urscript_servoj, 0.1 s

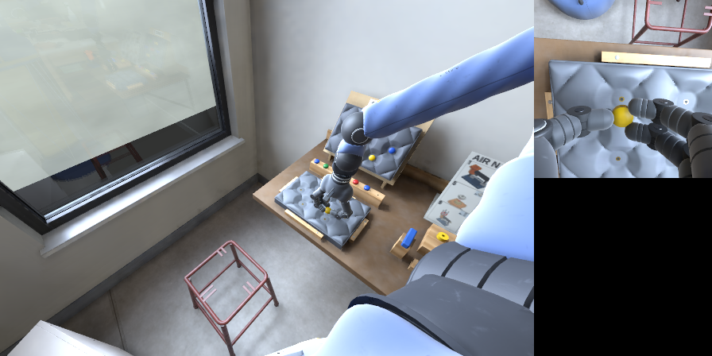R joints -45 116 14 131 -50 -8 121, 495 -466 84, 4 2 -100, 93 36 5, 14, tips 0 -22 158, 15 15 161, -15 13 160. Torso joints 746. Base. Head -25 44. Camera 128 -44 765, 65 -30 -70, -42 -91 0
servoj([-0.7806, 2.0238, 0.2404, 2.2882, -0.8788, -0.1438, 2.1057])
rq_move(232)
set_thumb([0.000, -0.022, 0.158])
set_index([0.015, 0.015, 0.161])
set_middle([-0.015, 0.013, 0.160])
set_torso([0.746])
set_base([0.000, 0.000, 0.0000])
set_head([-0.4347, 0.7756])

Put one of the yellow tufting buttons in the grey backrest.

servoj([-0.7953, 2.0269, 0.2439, 2.2834, -0.8698, -0.1490, 2.1035])
rq_move(254)
set_thumb([0.000, -0.015, 0.156])
set_index([0.015, 0.007, 0.156])
set_middle([-0.015, 0.005, 0.156])
set_base([0.000, 0.000, -0.0001])
